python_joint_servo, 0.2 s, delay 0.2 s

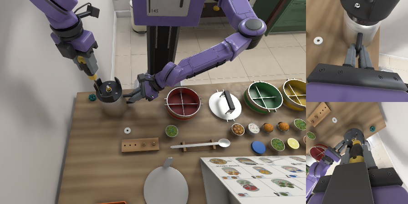R joints 154 10 7 79 16 -92 51, 551 -264 287, 0 1 -100, -33 -95 -1, 33. L joints 85 17 80 84 98 35 -36, 522 -150 62, 10 -76 -64, -99 -13 0, 14. Torso joints 702. Base. Camera 895 -59 674, -50 0 -87, -2 100 1
right.servo_j([2.695, 0.166, 0.125, 1.374, 0.277, -1.601, 0.897])
right.gripper.move(0.033)
left.servo_j([1.486, 0.288, 1.391, 1.472, 1.712, 0.617, -0.630])
left.gripper.move(0.014)
torso.move(0.702)
base.move(0.000, 0.000, 0.000)

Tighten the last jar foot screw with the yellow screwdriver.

right.servo_j([2.698, -0.048, -0.107, 1.377, 0.561, -1.582, 1.783])
right.gripper.move(0.023)
left.servo_j([1.483, 0.288, 1.394, 1.470, 1.717, 0.621, -0.637])
left.gripper.move(0.000)
